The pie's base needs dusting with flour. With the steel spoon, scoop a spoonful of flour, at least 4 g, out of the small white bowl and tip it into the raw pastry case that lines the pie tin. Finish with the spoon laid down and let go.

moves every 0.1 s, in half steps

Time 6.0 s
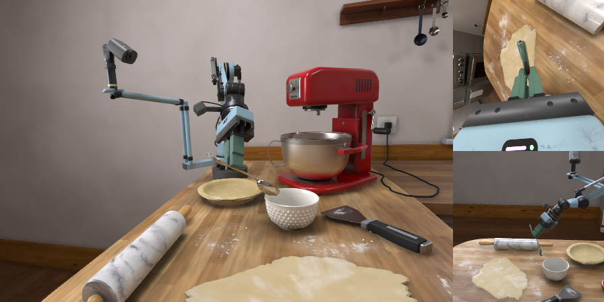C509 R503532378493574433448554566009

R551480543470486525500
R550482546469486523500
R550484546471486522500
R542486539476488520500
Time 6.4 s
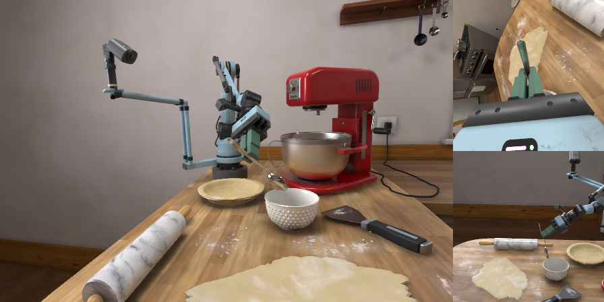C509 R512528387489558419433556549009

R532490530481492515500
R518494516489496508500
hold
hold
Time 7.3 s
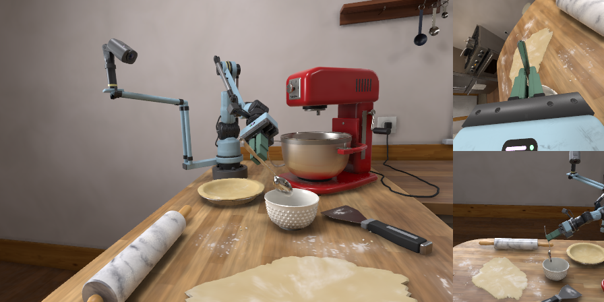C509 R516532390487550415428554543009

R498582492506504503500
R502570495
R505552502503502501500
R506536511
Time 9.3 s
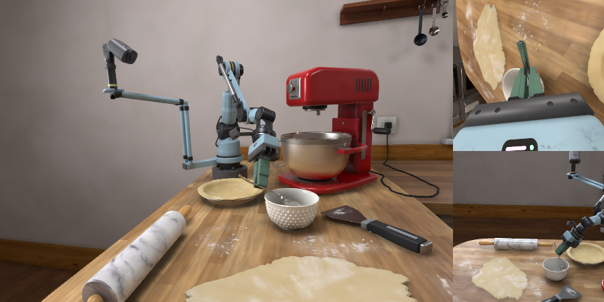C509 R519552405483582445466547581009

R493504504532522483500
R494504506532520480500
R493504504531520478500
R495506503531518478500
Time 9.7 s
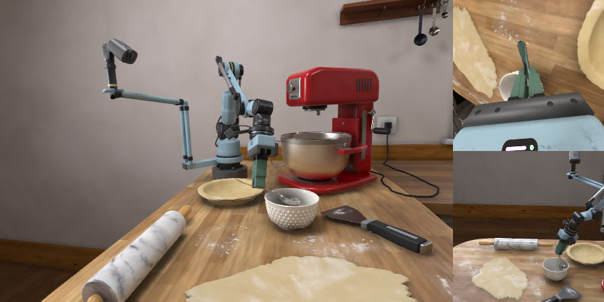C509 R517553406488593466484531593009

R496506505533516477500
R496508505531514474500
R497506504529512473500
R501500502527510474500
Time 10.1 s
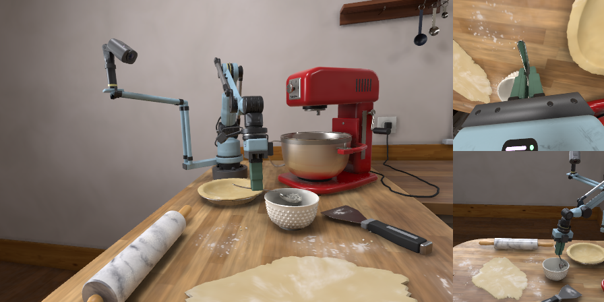C509 R517554407502599488497512599009

R504494500526508477500
R504496495521504475500
R500500491514502472500
R497500486506502465500
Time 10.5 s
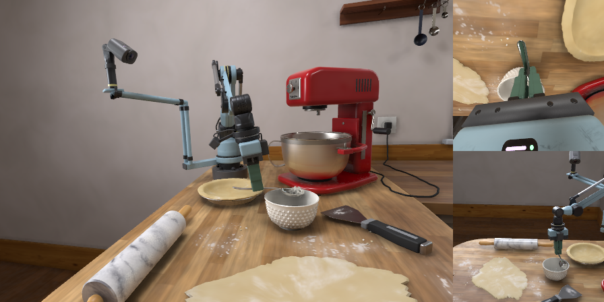C509 R517554406519598502501498600009

R496496484501502461500
R497492486500500466500
R497490490499500473500
R499492494499500485500
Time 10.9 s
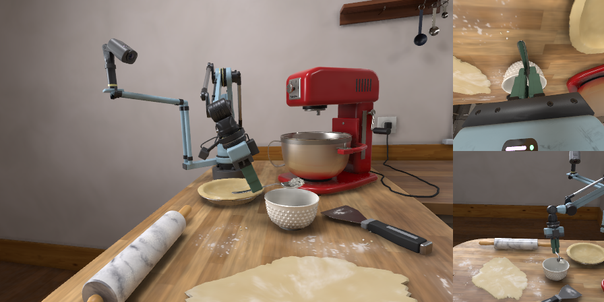C509 R517553403540592503501497600009

hold
hold
hold
hold
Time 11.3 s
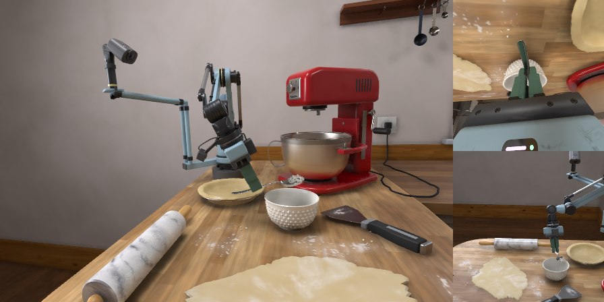C509 R516552403543590502501497600009

hold
hold
hold
hold
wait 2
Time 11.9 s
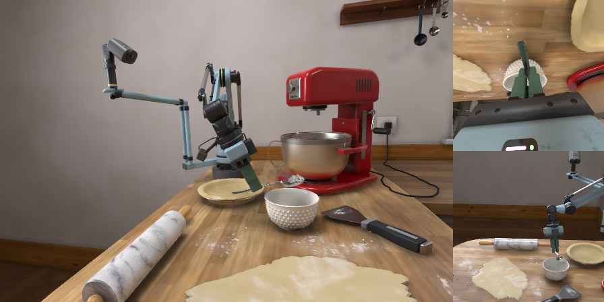C509 R516552403543590502501497600009

R479500516500494500500
R456500533500488500500
R434498550499482498500
R426498556499480498500
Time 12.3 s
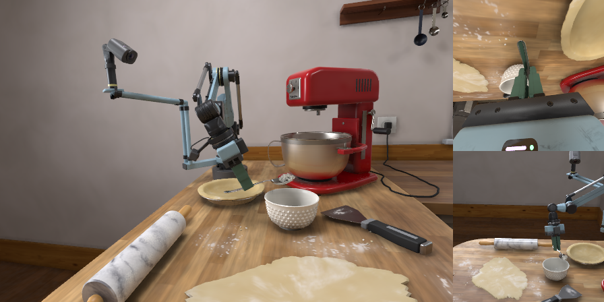C509 R510552408543590505495497600009

R421500561498478501500
R421502561499478503500
R421506561499478503500
R423506560498478501500
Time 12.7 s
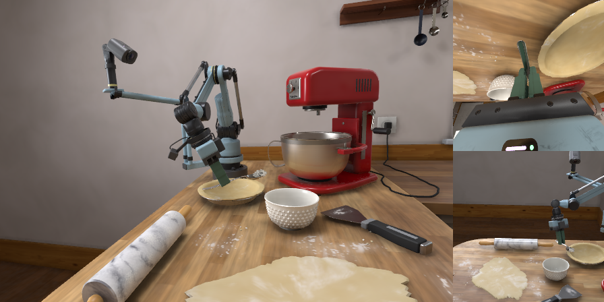C509 R494552420541591510480499598009

R423508560498478501500
R423506560497480504500
R428504560496484514500
R433500557491490525500
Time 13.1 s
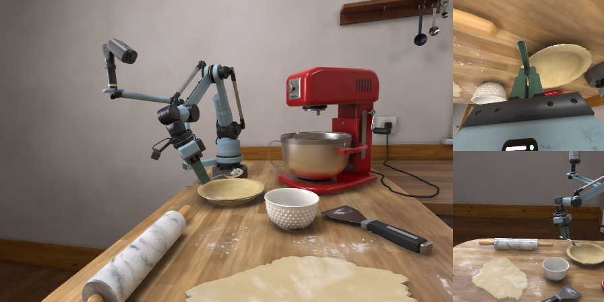C509 R479554431537592513467500594009

R447494549490496535500
R459488538487498539500
R477482524488500541500
R490478510486500542500
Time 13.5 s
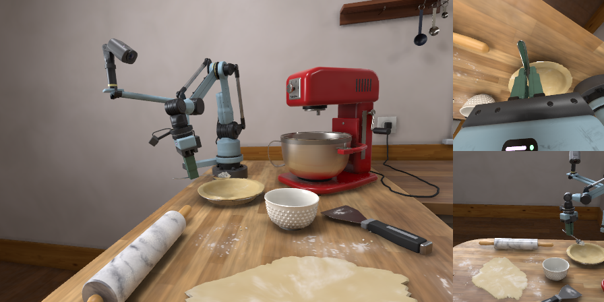C509 R471552439513599505465500594009

R502476504486500542500
R508476502485500540500
R511476503487500539500
R514474504487500539500
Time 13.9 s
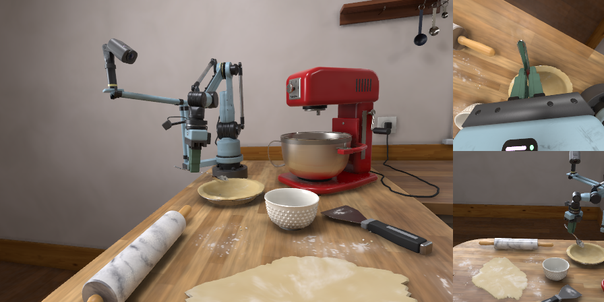C509 R471547440486599496466499594009

R519474506487500539500
R522476506485500540500
R524476507485500540500
R527476508487500539500
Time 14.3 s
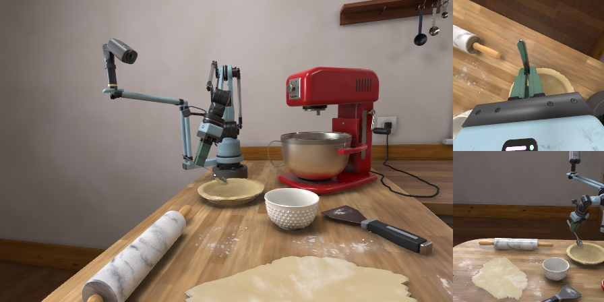C509 R475542441459590486466499594009

R529478512487500539500
R532480512488500541500
R533482511486500542500
R535482510487502539500
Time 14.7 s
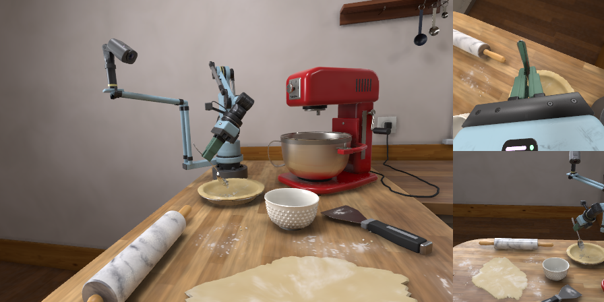C509 R481538443437574479466498594009

R536486512487502539500
R536488512488500536500
R531490511491500530500
R523494508494500522500
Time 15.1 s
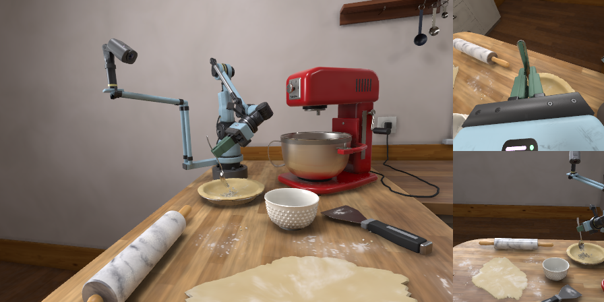C509 R488535446421555473467498594009

hold
hold
R500500500500500500500
hold
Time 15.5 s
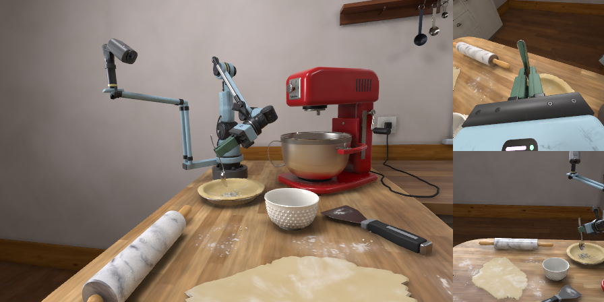C509 R490535446418551472467498594009

hold
hold
hold
R497496481501502490500
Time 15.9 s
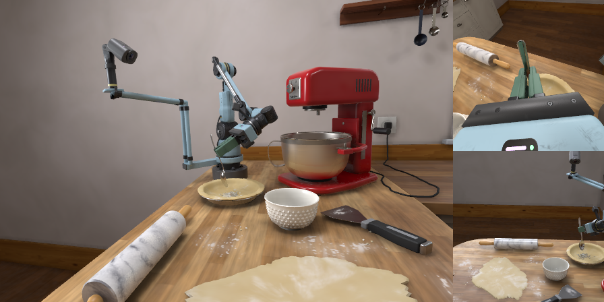C509 R490535446418551472467498594009

R492494461505504479500
R489494442506506469500
R488494431507508462500
R489494426505508459500
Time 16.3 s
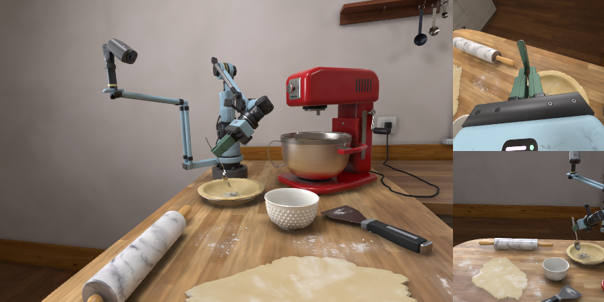C509 R488534437428566478471500596009

R489496424505508459500
R491502425505506459500
R492508422507506458500
R496516422507508458500
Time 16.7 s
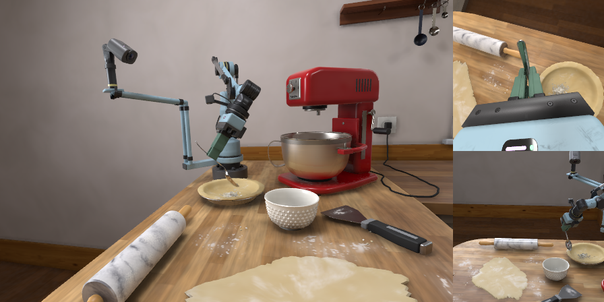C509 R486534422448584484476503597009

R497520420507508458500
R500526420505508459500
R502530419505506459500
R504534418505508459500
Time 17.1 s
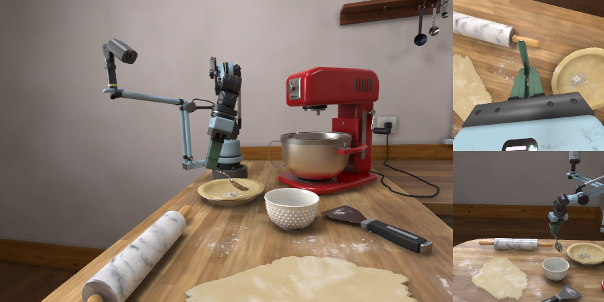C509 R486539406473596491483504598009

R506536419508508459500
R509538420508508459500
R510538422507508458500
R512538421505508459500
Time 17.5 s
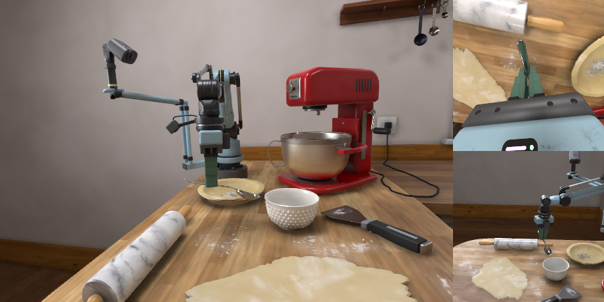C509 R488546391501600497489503599009

R514544424505508459500
R515564435506508460500
R513586452505506463500
R510598472504506473500
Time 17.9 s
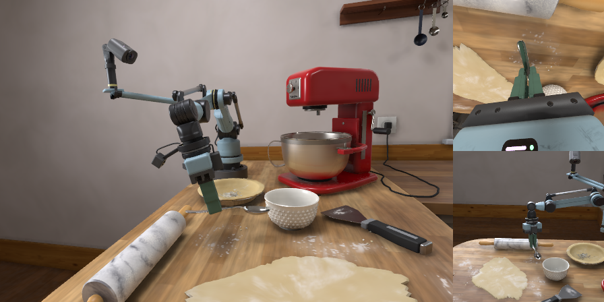C509 R491558378527596501495501600009

R503592489502504483500
R502572499
R498548501500500496517
R500522500
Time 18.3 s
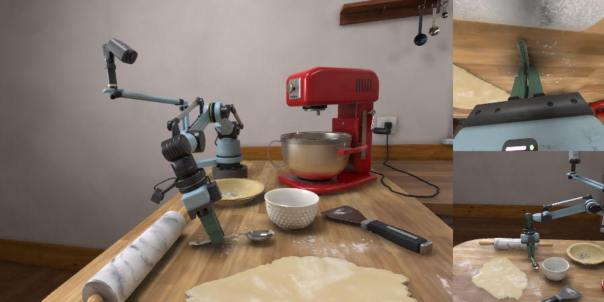C509 R491573377535594501497500600009

R498508501
hold
hold
R500500500
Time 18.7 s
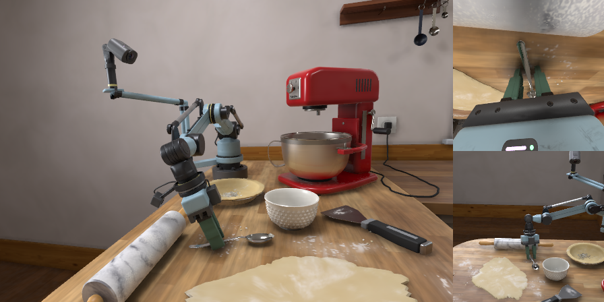C509 R491574377535594501497500600026

hold
hold
R500478500
R500456500500500500521
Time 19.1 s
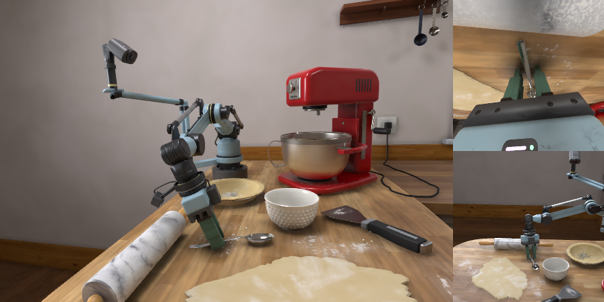C509 R491573377535594501497500600026

R496430500
R493416499500500500540
R487408500500500500540
R484412500500500500540
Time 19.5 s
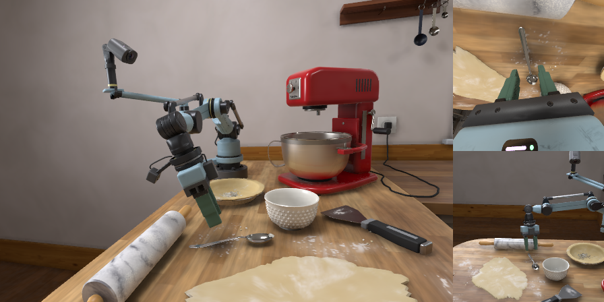C509 R490558377535594501496500600047

R484428500500500500540
R488446499500500500533
R496472500
R498490501
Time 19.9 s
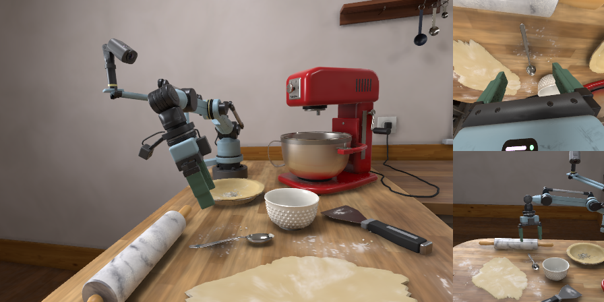C509 R487547377535594501497500600094

hold
R500500500
hold
hold
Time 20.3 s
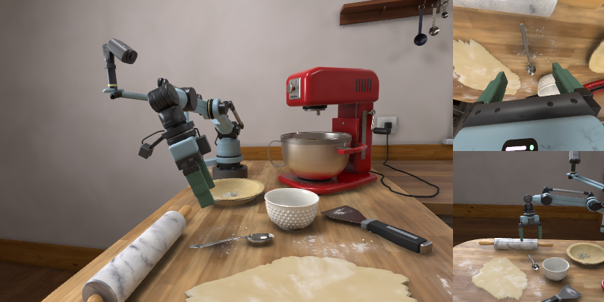C509 R487546377535594501497500600094

hold
hold
hold
hold
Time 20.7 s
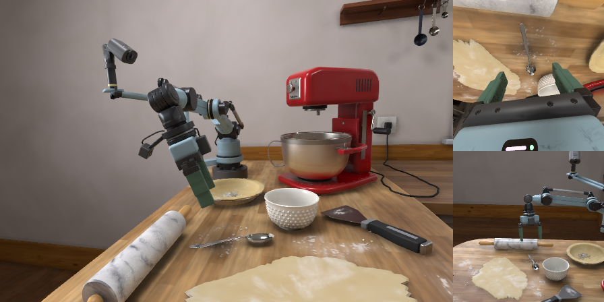C509 R487546377535594501497500600094

hold
hold
hold
hold
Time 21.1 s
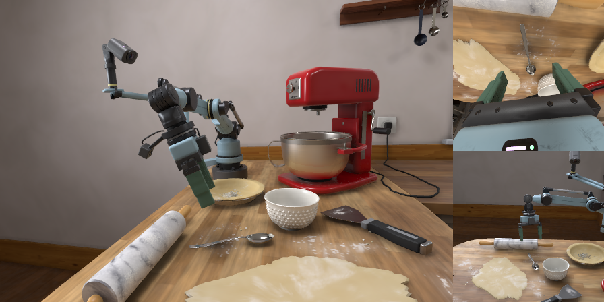C509 R487546377535594501497500600094

done
